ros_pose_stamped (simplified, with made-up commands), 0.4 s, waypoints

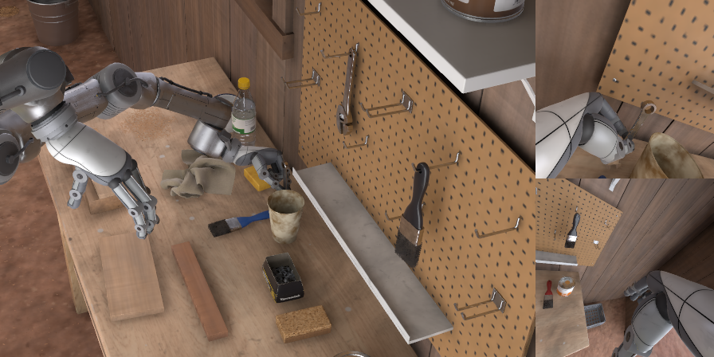R 486 44 659, 0 0 -100, 100 0 0, 104, tips 9 -10 133, 25 112 135, 7 113 135, -11 113 131. L 459 817 90, 73 -46 -50, -53 -85 0, 0, tips 17 -43 134, 18 -58 135, 7 -47 73, -11 -44 64. Camera 1054 -768 1521, -29 71 -64, 92 38 1
right_pose: {position: {x: 0.4858, y: 0.0440, z: 0.6594}, orientation: {x: -0.707, y: -0.707, z: 0.001, w: 0.000}}
right_gripper: {position: 0.1037}
right_thumb: {thumb_x: 0.0088, thumb_y: -0.0100, thumb_z: 0.1331}
right_index: {index_x: 0.0249, index_y: 0.1122, index_z: 0.1349}
right_middle: {middle_x: 0.0065, middle_y: 0.1127, middle_z: 0.1353}
right_ring: {ring_x: -0.0114, ring_y: 0.1131, ring_z: 0.1314}
left_pose: {position: {x: 0.4591, y: 0.8173, z: 0.0900}, orientation: {x: 0.833, y: -0.238, z: 0.480, w: 0.137}}
left_gripper: {position: 0.0000}
left_thumb: {thumb_x: 0.0173, thumb_y: -0.0431, thumb_z: 0.1338}
left_index: {index_x: 0.0177, index_y: -0.0577, index_z: 0.1350}
left_middle: {middle_x: 0.0068, middle_y: -0.0471, middle_z: 0.0726}
left_ring: {ring_x: -0.0107, ring_y: -0.0440, ring_z: 0.0643}

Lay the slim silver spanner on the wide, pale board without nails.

right_pose: {position: {x: 0.4859, y: 0.0442, z: 0.6594}, orientation: {x: -0.707, y: -0.708, z: 0.001, w: 0.000}}
left_pose: {position: {x: 0.4592, y: 0.8168, z: 0.1005}, orientation: {x: 0.833, y: -0.238, z: 0.480, w: 0.137}}
left_thumb: {thumb_x: 0.0191, thumb_y: -0.0625, thumb_z: 0.1258}
left_index: {index_x: 0.0215, index_y: -0.0385, index_z: 0.1262}
left_middle: {middle_x: 0.0069, middle_y: -0.0482, middle_z: 0.0677}
left_ring: {ring_x: -0.0108, ring_y: -0.0458, ring_z: 0.0603}
